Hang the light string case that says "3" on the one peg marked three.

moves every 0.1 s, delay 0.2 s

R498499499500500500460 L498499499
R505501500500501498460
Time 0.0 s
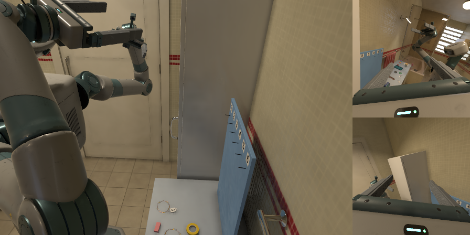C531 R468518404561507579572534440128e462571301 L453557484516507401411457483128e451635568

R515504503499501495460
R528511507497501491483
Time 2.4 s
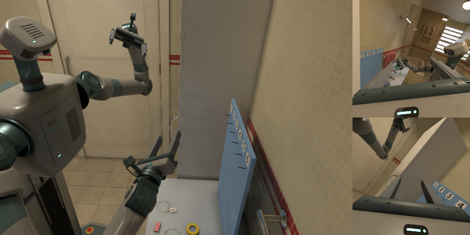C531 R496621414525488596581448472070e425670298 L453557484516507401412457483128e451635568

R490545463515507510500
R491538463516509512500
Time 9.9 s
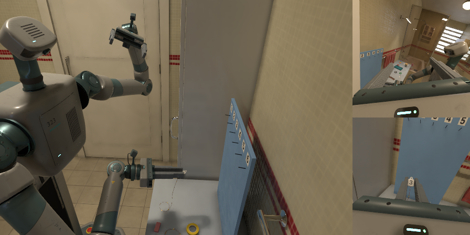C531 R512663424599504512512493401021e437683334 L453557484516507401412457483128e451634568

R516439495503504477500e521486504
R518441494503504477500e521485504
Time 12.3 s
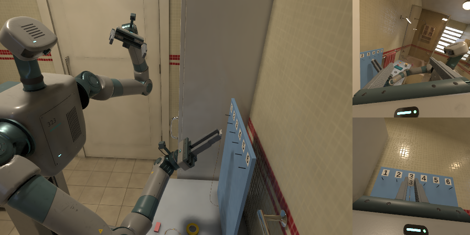C531 R541614419575434497495500400021e460664342 L453557484516507401412457483128e450634568

hold
hold
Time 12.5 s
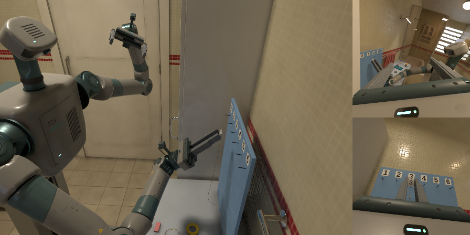C531 R541614419575434497495500400021e460664342 L453557484516507401412457483128e450634568

hold
hold
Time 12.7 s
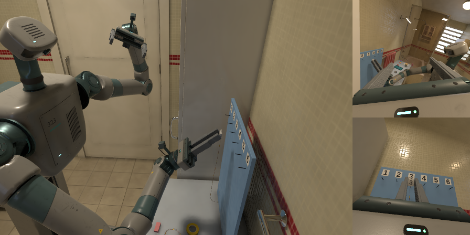C531 R541614419575434497495500400021e460664342 L453557484516507401412457483128e450634568

hold
hold
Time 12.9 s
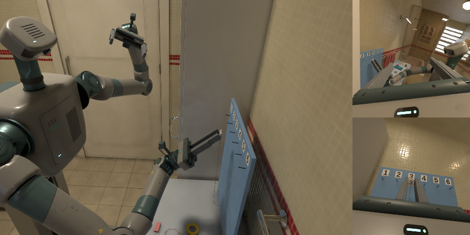C531 R541614419575434497495500400021e460664342 L453557484516507401412457483128e450634568

hold
hold
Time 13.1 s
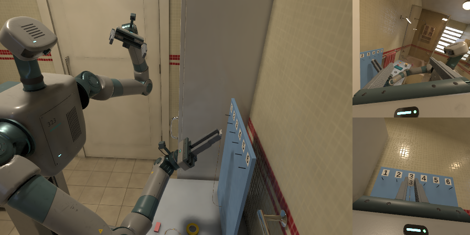C531 R541614419575434497495500400021e460664342 L453557484516507401412457483128e450634568

hold
hold
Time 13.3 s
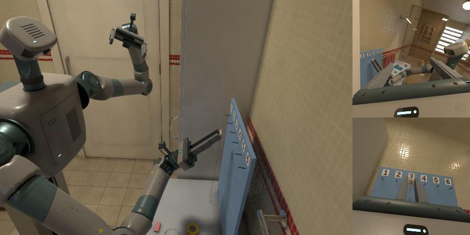C531 R541614419575434497495500400021e460664342 L453557484516507401412457483128e450634568

hold
hold
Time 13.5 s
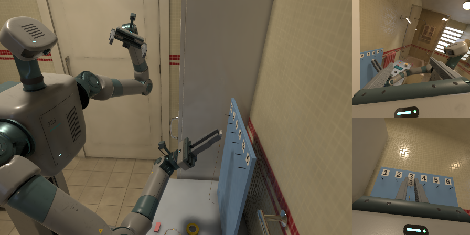C531 R541614419575434497495500400021e460664342 L453557484516507401412457483128e450634568

hold
hold
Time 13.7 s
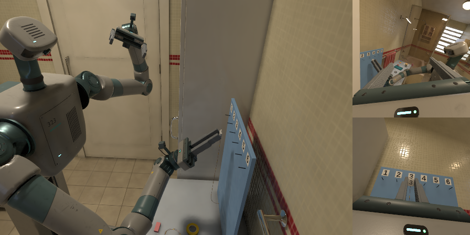C531 R541614419575434497495500400021e460664342 L453557484516507401412457483128e450634568

hold
R505499497
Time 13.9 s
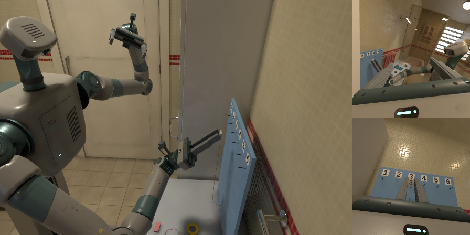C531 R541614419575434497495500400021e460664342 L453557484516507401412457483128e450634568

R511499496500500499500
R515500496
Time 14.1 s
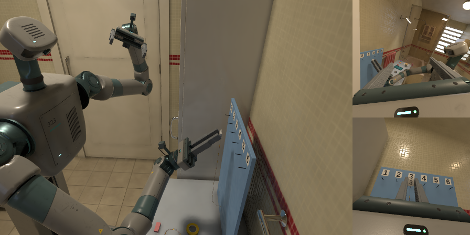C531 R542614419575434497495500400021e460664342 L453557484516507401412457483128e450634568

R514500497
R510500498
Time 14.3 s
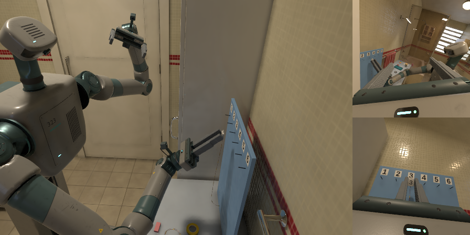C531 R545614418574433497495500400021e461663342 L453557484516507401412457483128e450634568

R506499499
hold
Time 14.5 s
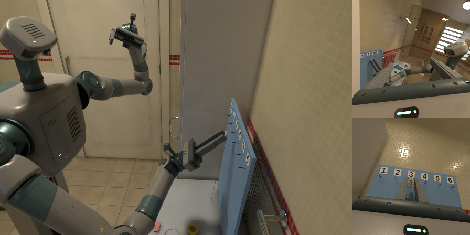C531 R547614418574433497495500400021e461663343 L453557484516507401412457483128e450634568

hold
hold
